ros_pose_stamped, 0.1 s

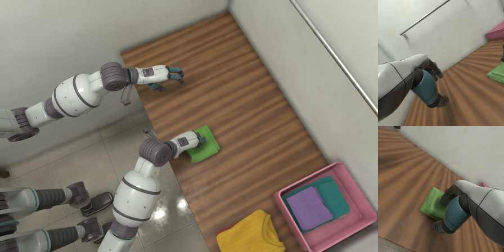R 649 10 41, 9 0 -100, 100 0 9, 60, tips 21 17 153, 30 98 155, 6 98 155. L 692 256 143, 48 -7 -87, -87 11 -48, 60, tips 21 -18 153, 30 -98 155, 6 -98 154. Base. Camera 527 -260 1148, 14 30 -94, 90 -43 0
right_pose: {position: {x: 0.6494, y: 0.0096, z: 0.0415}, orientation: {x: 0.705, y: 0.708, z: 0.032, w: 0.031}}
right_gripper: {position: 0.0603}
right_thumb: {thumb_x: 0.0215, thumb_y: 0.0175, thumb_z: 0.1531}
right_index: {index_x: 0.0299, index_y: 0.0981, index_z: 0.1547}
right_middle: {middle_x: 0.0060, middle_y: 0.0984, middle_z: 0.1549}
left_pose: {position: {x: 0.6916, y: 0.2561, z: 0.1426}, orientation: {x: -0.639, y: 0.728, z: -0.189, w: 0.164}}
left_gripper: {position: 0.0599}
left_thumb: {thumb_x: 0.0212, thumb_y: -0.0179, thumb_z: 0.1531}
left_index: {index_x: 0.0300, index_y: -0.0982, index_z: 0.1547}
left_middle: {middle_x: 0.0059, middle_y: -0.0982, middle_z: 0.1545}
base: {forward: 0.0000, left: 0.0000, turn_left: 0.000}

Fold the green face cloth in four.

right_pose: {position: {x: 0.6464, y: 0.0093, z: 0.0338}, orientation: {x: 0.705, y: 0.707, z: 0.032, w: 0.031}}
right_gripper: {position: 0.0606}
right_thumb: {thumb_x: 0.0215, thumb_y: 0.0172, thumb_z: 0.1532}
right_index: {index_x: 0.0298, index_y: 0.0983, index_z: 0.1547}
left_pose: {position: {x: 0.6917, y: 0.2561, z: 0.1426}, orientation: {x: -0.639, y: 0.728, z: -0.189, w: 0.164}}
left_gripper: {position: 0.0602}
left_thumb: {thumb_x: 0.0213, thumb_y: -0.0177, thumb_z: 0.1531}
left_index: {index_x: 0.0300, index_y: -0.0984, index_z: 0.1547}
left_middle: {middle_x: 0.0059, middle_y: -0.0983, middle_z: 0.1544}
base: {forward: -0.0001, left: 0.0000, turn_left: 0.000}
